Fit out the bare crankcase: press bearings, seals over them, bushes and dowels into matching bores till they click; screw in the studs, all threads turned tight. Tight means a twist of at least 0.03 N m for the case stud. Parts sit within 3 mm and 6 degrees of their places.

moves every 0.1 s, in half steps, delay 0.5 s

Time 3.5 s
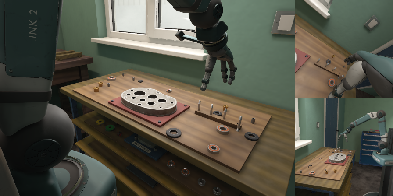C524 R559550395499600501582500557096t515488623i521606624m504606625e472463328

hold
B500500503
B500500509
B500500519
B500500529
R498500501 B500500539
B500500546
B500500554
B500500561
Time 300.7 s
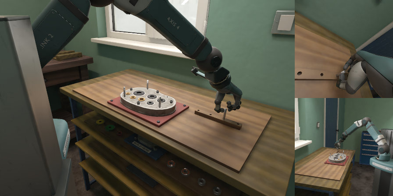C524 R576583405500600500596500528008t518531607i518563608m506544574e477485372

hold
Ri500495500
Rt500501500i500495500
Rt500496500i500495500
Rt500498499i500499499
Rt500501498i500498498m500500499
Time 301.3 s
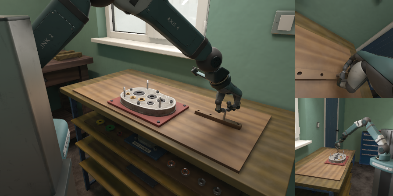C524 R576583405500600500596500528002t518535607i519559608m506544574e477485372

Rt501505498i501497498m501500497
Rt500504499
Rm500500497
Rt500503499i500497499m500500497
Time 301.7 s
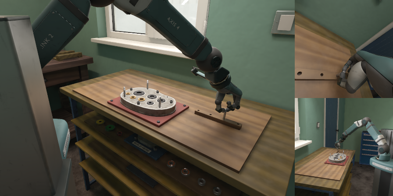C524 R576583405500600500596500528000t518534607i519555608m506544574e477485372

R499500498498498501500m500500497
Rm500500497
R498498501500500500500i501496498m500500497
R498494501
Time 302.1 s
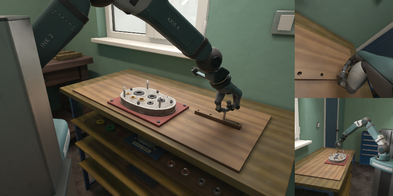C524 R576583405500600500596500528000t518535606i519554607m507544571e477485372

R500488500m500501498
R500484500
R500478500
R500472500
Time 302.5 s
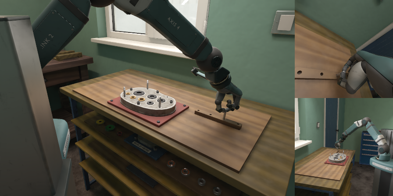C524 R576583405500600500596500529000t518535606i519554608m507544567e477485372

R491470505500498500500
R476472516500496500500
R456474532500492500500
R434476549500488500500
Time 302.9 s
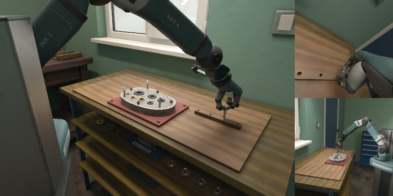C524 R576580405500600500596500528000t518535606i519554608m507545565e476484372

R418480559500486500500
R412484563501484502500
R410488566501482502500
R411490568500480500500
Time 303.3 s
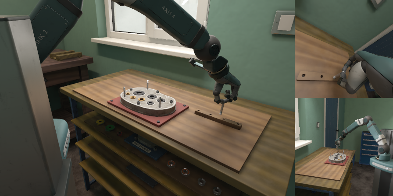C524 R573574407500600500595500530000t518535606i519554608m507545565e473481371

R411492568501480502500
R414494565501482502500
R423496560501482502500
R437500551501484502500
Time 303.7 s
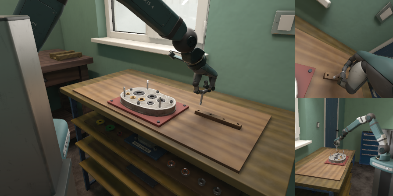C524 R555570420500600500591500541000t518535606i519554608m507545565e462474373

R453502537501488502500
R468506523
R482504515500496500500
R494502506500498500500
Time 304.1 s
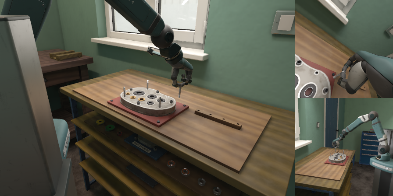C524 R537568433500600500584500554000t518535606i519554608m507545565e452470374

hold
hold
R503504508
R504510513
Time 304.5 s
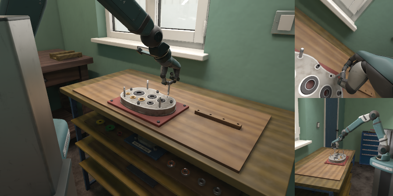C524 R528569439500600500580500560000t518535606i519554608m507545565e448468375

R503512509
R501512502
R500510500
R500508500
R498504501
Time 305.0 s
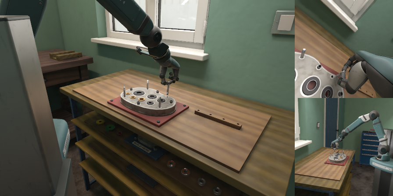C524 R528570440500600500580500560000t518535606i519554608m507545565e448469376

R495502497
R495502497
R496504499500500500500
R496504499
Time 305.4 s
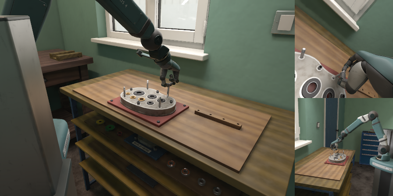C524 R528572441500600500580500560000t518535606i519554608m507545565e450470377

R497504499
R499504498
R500506500
hold
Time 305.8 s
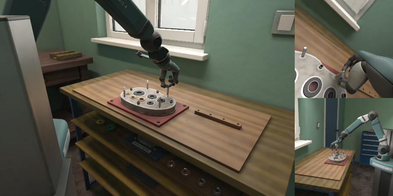C524 R527573441500600500580500560000t518535606i519554608m507545565e449470377

hold
Rt501503499i500498499
Rt500501500i500499500
Rt500499500i500501500
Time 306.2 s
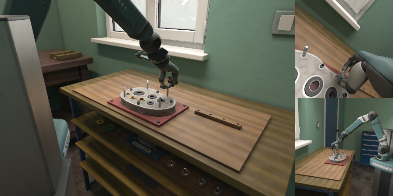C524 R527574441500600500580500560000t518535606i519554608m507545565e450470377

Rt500496501i500503500
Rt500495501i500505500
Rt500496500
Rt500500499i499505500m500499503
Rm500499505
R499500498t500502500m500500506
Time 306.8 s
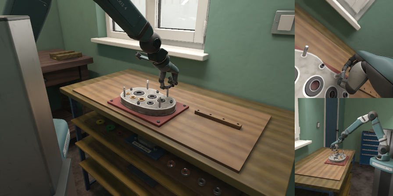C524 R527574441500600500580500560000t517534606i519555608m507545565e450470377

R504504492m500500506
R511508490500502500500
R526510496500504500500
R537506504500504500500m500500501
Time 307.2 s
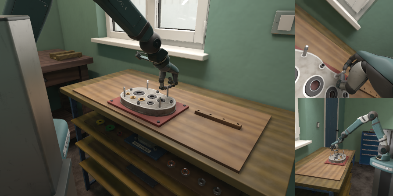C524 R527575441500600500580500560006t517531606i519560608m507544566e450470377

R540504518
R533502529500498500500m500500501
R512500523
R490498508
